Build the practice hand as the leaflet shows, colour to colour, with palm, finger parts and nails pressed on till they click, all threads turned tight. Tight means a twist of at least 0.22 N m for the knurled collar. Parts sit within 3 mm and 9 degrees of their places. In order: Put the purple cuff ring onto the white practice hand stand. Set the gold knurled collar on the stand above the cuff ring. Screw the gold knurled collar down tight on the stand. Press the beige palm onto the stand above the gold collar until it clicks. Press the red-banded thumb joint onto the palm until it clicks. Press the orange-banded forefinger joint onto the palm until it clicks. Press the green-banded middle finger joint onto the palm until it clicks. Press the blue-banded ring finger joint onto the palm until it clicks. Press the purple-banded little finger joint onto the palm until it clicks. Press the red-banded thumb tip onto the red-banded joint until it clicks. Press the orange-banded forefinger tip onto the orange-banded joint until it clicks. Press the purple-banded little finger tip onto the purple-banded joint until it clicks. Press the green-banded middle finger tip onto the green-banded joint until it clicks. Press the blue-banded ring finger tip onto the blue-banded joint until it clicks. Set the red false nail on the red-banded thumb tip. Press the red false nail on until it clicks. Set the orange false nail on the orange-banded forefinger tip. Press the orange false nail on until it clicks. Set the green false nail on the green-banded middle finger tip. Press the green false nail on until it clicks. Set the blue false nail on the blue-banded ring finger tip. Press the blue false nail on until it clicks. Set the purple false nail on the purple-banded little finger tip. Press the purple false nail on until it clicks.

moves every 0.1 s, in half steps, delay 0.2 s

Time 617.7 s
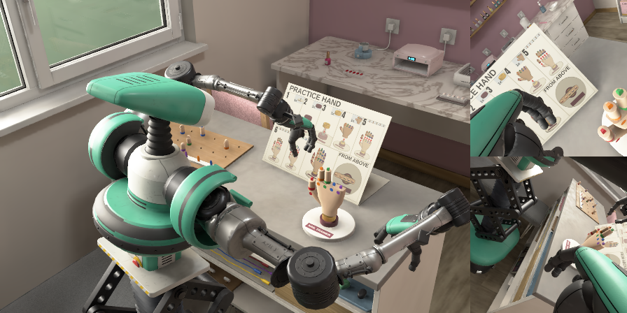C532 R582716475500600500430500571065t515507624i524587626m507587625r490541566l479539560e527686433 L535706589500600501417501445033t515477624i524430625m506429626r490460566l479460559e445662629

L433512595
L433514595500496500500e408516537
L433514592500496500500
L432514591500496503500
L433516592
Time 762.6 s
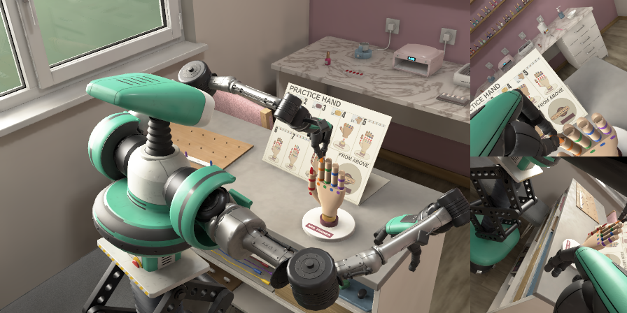C532 R582716475500600500430500571065t515507624i524587626m507587625r490541566l479539560e527686433 L550697564508600505426509433000t515461624i517449625m507455563r490457556l478459551e463653604

L499486498
L499476498
L499474498
hold
hold
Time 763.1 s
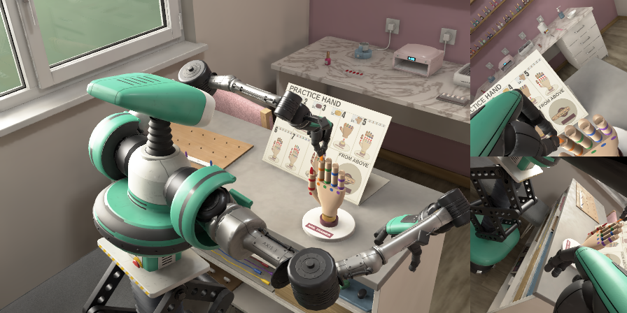C532 R582716475500600500430500571065t515507624i524587626m507587625r490541566l479539560e527687433 L550694564508600505426509433000t515462624i517449625m507455563r490457556l478459551e463652603

L498498501
hold
L500498500
L500500500502500496500
L500502500504502495500
L498506501
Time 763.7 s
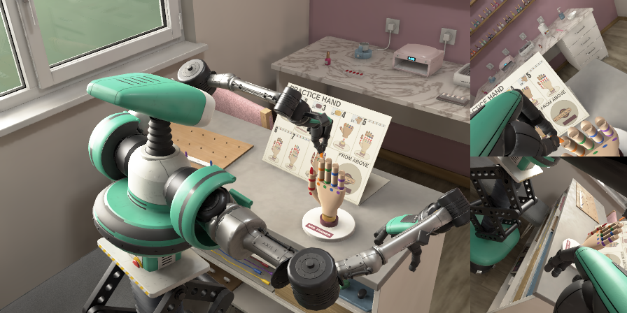C532 R582716475500600500430500571065t515507624i524587626m507587625r490541566l479539560e527687433 L550693564509599505426510433000t515462624i517449625m507455563r490457556l478459551e463652603

L498510501
L501512502t501489497i501506498e497498502
L501512502
L501510502
L500510500
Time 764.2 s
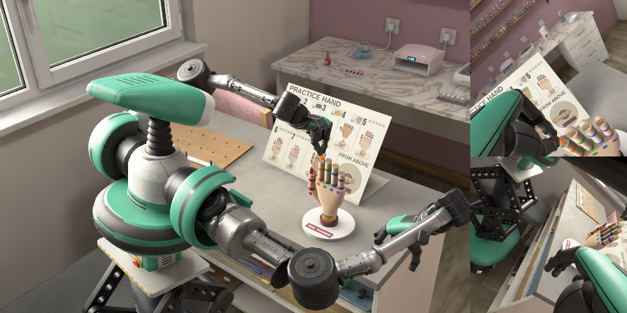C532 R582716475500600500430500571065t515507624i524587626m507587625r490541566l479539560e527686433 L550695564510599506426512434000t515461624i517449625m507455563r490457556l478459551e462651604

L500508500
L500506500
L500506500
L500506500
L500506500
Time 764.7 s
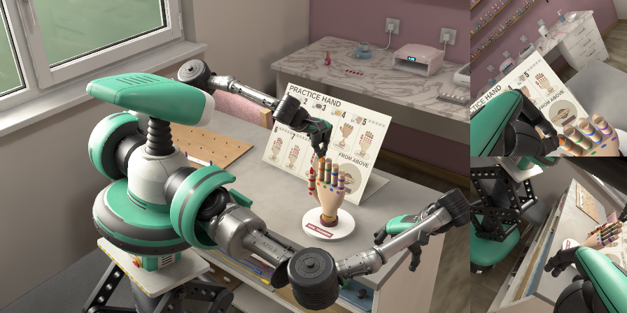C532 R582716475500600500430500571065t515507624i524587626m507587625r490541566l479539560e527686433 L550697564510599506426512434000t515461624i517449625m507455563r490457556l478459551e463652604

L500506500500500500500
hold
hold
L500496500
L500486500
L500476500
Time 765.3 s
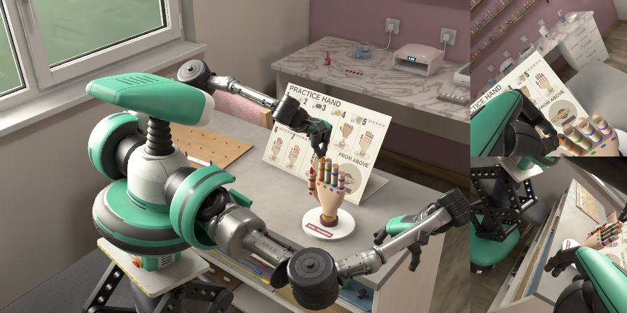C532 R582716475500600500430500571065t515507624i524587626m507587625r490541566l479539560e527686433 L550697564510599506426512434000t515461624i517449625m507455563r490457556l478459551e463652604

L499474498
L497484500
hold
L500498500
hold
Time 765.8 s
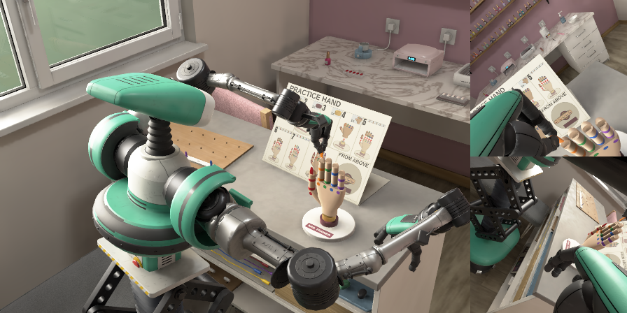C532 R582716475500600500430500571065t515507624i524587626m507587625r490541566l479539560e527686433 L550693564510599506426512434000t515461624i517449625m507455563r490457556l478459551e462651604

hold
L500500500500496500500
L500502500498494501500
L500508500
L500512500
L501512502
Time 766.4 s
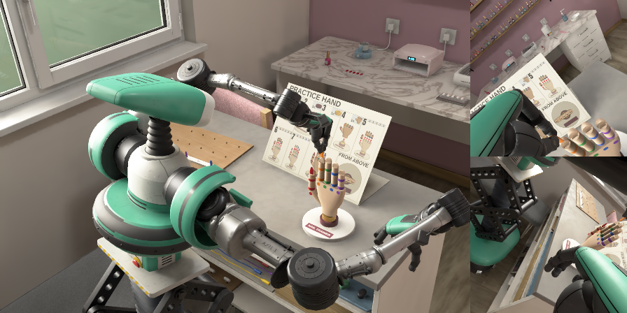C532 R582716475500600500430500571065t515507624i524587626m507587625r490541566l479539560e527686433 L550693564510599506427511432000t515461624i517449625m507455563r490457556l478459551e463651603

L501510502
L501510502
L501510502
L501508502
L500508500
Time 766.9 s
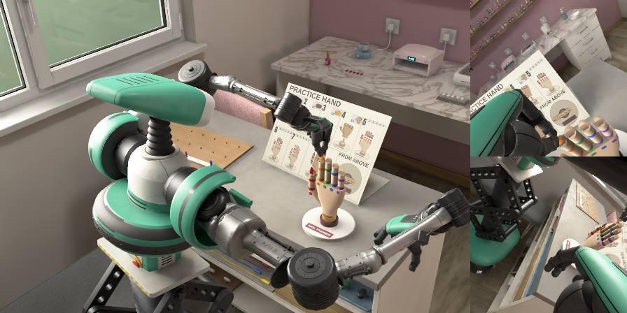C532 R582716475500600500430500571065t515507624i524587626m507587625r490541566l479539560e527686433 L550696564510599506427511432000t515461625i517449625m507455563r490457556l478459551e463653603

L498506501
L498506501
hold
hold
hold
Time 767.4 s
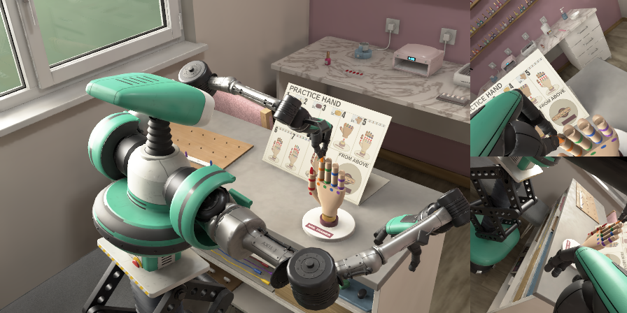C532 R582716475500600500430500571065t515507624i524587626m507587625r490541566l479539560e527686433 L550697564510599506428511432000t515461624i517449625m507455563r490457556l478459551e464653604

L500492500
L499482498
L499476498e495486494
L499476498
L499484498
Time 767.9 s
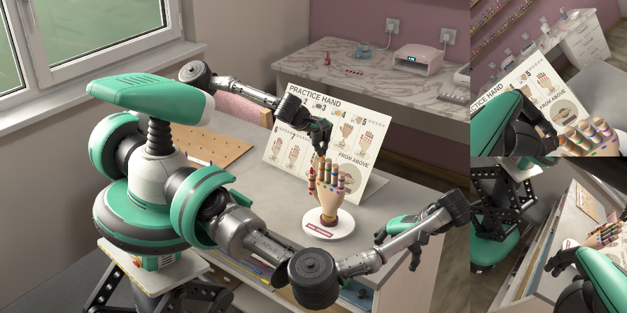C532 R582716475500600500430500571065t515507624i524587626m507587625r490541566l479539560e527686433 L550695564510599506427511432000t515461625i517449625m507455563r490457556l478459551e463652603

hold
hold
hold
L500500503498498501500
L500502503497496502500
L500506503t503489496
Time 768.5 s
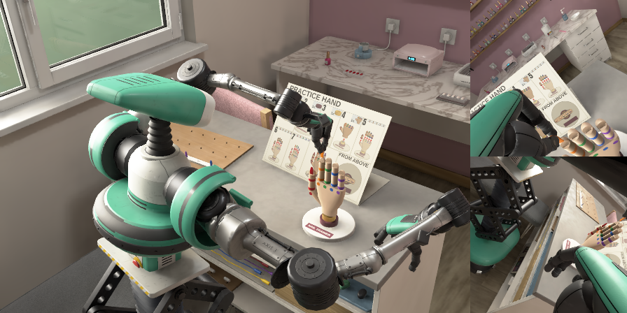C532 R582716475500600500430500571065t515507624i524587626m507587625r490541566l479539560e527686433 L550693564509599506428511432000t515461624i517449625m507455563r490457556l478459551e463651602

L500510500
L501512502
L501512502
L501510502
L501510502
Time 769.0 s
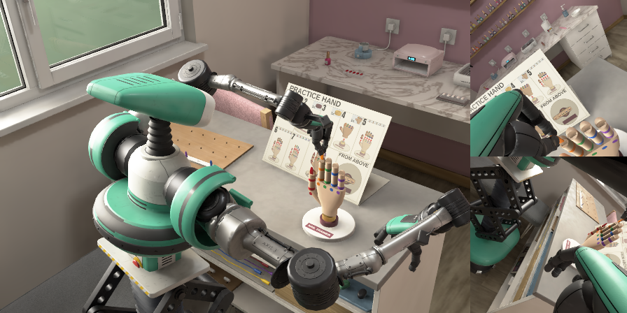C532 R582716475500600500430500571065t515507624i524587626m507587625r490541566l479539560e527686433 L550695564508600505428509431000t515461624i517449625m507455563r490457556l478459551e463652603

L500508500
L498508501
L498506501
L500506500
hold
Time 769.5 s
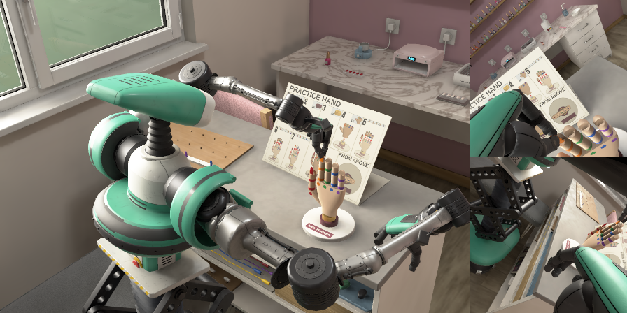C532 R582716475500600500430500571065t515507624i524587626m507587625r490541566l479539560e527686433 L550697564508600505429509431000t516461624i517449625m507455563r490457556l478459551e464653603

hold
hold
Lt501492497i501505498
Lt500497499i500502499
Lt500501500i500499500
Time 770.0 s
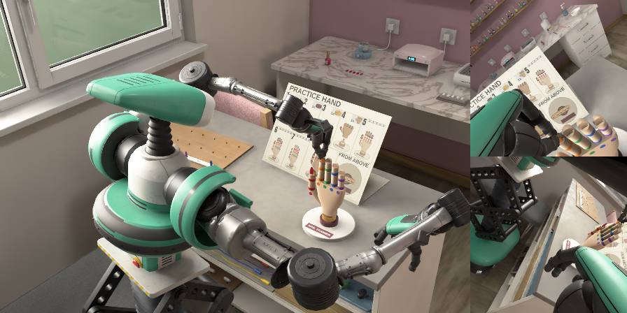C532 R582716475500600500430500571065t515507624i524587626m507587625r490541566l479539560e527686433 L550698564508600505429509431000t516461624i517449625m507455563r490457556l478459551e464653603

hold
Lt500501500i499497501
Lt500501500i499496501
Lt501504500i499490501m500500502r500501501l500501501
Lt500508500i498488500m500501506r500500503l501502503
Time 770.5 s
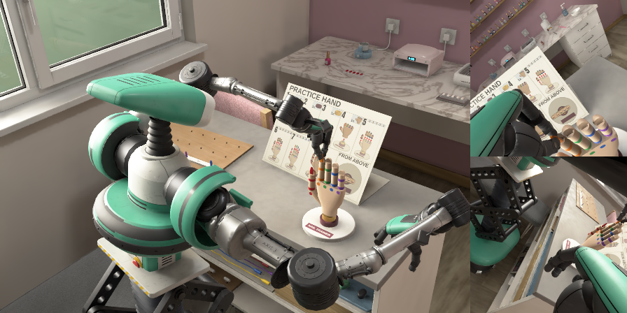C532 R582716475500600500430500571065t515507624i524587626m507587625r490541566l479539560e527686433 L550698564508600505429509431000t515465625i516448626m507455563r490457556l478459551e464653603

Lt500506500i499490500m500502507r500502506l501502505
Lt500502500m500501507r500501503l501501503
Lt500499499m500500505r500503504l500500502
Lt500498500m500500502r500502503l500500502
L497496500m500500502r500501503
